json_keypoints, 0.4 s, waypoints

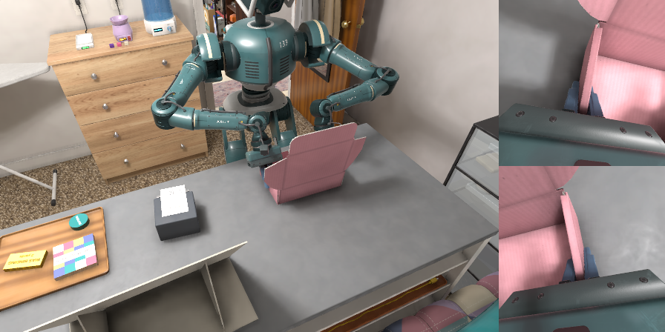R 510 -112 25, 50 5 -86, 8 -100 0, 10. L 489 115 24, 48 4 -87, 8 -100 0, 12. Base. Camera 1261 -351 805, -73 17 -66, 25 97 -3
{"right": {"points": [449.9, -118.0, 128.4, 509.1, -97.7, 24.9, 511.6, -127.2, 24.8]}, "left": {"points": [431.0, 110.9, 128.8, 490.4, 99.1, 23.9, 487.7, 131.4, 23.8]}, "base": [0.0, 0.0, 0.000]}

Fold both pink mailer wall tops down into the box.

{"right": {"points": [451.5, -117.5, 103.3, 508.7, -92.7, -1.1, 511.9, -132.2, -1.2]}, "left": {"points": [431.0, 109.8, 119.2, 492.1, 98.9, 15.2, 489.4, 131.0, 15.3]}, "base": [0.0, 0.1, 0.000]}
